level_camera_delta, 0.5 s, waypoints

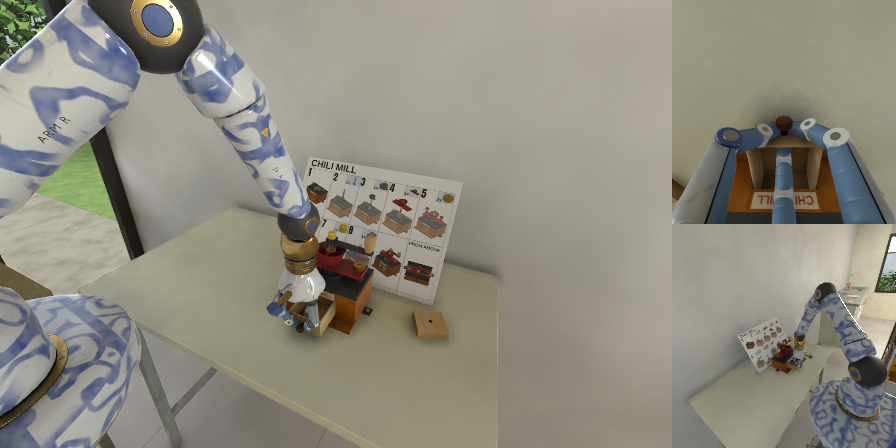R -53 495 478, 2 100 1, -56 0 83, 7, tips 0 -13 145, 12 7 145, -7 4 146. Base. Camera 530, 2 47 88, 100 -3 0

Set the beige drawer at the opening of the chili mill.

R501500503500499500493t500499500i501500500m500501500 B500500500
